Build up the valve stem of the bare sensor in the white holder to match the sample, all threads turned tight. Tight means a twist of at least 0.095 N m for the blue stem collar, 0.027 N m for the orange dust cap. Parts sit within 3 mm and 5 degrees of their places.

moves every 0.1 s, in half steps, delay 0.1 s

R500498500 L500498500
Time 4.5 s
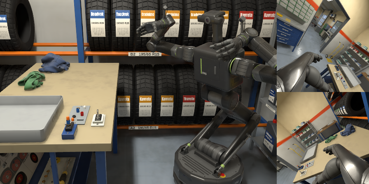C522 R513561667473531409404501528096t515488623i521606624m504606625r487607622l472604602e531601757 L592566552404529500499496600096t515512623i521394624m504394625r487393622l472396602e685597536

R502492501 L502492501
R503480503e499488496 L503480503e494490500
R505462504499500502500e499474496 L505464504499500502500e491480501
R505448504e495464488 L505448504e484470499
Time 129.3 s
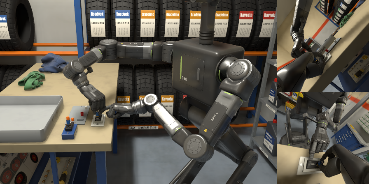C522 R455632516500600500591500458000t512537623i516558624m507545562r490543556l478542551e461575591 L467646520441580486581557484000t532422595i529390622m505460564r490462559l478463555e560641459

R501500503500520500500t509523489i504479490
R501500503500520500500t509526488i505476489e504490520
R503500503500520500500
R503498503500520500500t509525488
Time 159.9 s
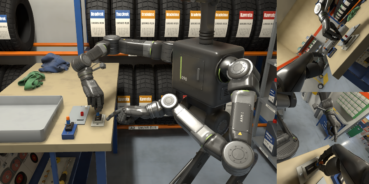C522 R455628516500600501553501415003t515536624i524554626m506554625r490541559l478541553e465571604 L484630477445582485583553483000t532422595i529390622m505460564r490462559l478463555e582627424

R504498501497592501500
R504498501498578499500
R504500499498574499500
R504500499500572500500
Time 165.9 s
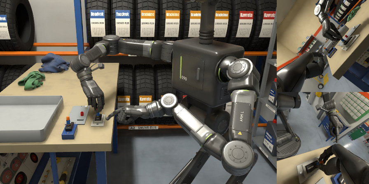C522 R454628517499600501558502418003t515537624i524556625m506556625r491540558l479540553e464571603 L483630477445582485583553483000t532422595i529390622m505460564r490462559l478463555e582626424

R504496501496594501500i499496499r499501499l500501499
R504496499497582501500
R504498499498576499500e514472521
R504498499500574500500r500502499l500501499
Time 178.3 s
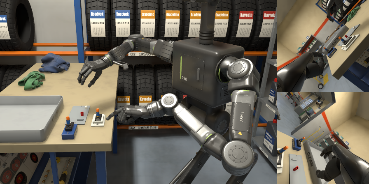C522 R438606543447582476454449427047t515516625i524578626m506578625r490540566l478539559e497576648 L484630477445582485583553483000t532422595i529390622m505460564r490462559l478463555e582626424

hold
hold
hold
R501498498
done
